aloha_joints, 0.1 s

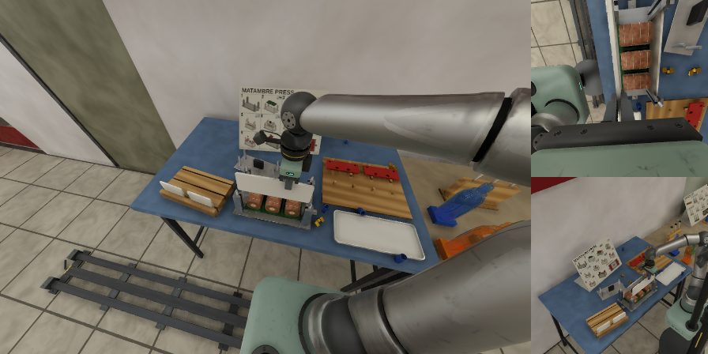R joints 65 26 113 120 -25 73 -31, 334 169 1043, -1 0 -100, 100 -1 -1, 5. Torso joints 441. Base. Head 12 50. Camera 8 166 1449, 63 14 -76, 22 -98 0
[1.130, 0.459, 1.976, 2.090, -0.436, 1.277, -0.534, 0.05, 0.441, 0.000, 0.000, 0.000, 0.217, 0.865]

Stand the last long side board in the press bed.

[1.105, 0.453, 1.931, 2.134, -0.447, 1.213, -0.529, 0.00, 0.441, 0.000, 0.000, 0.000, 0.216, 0.865]
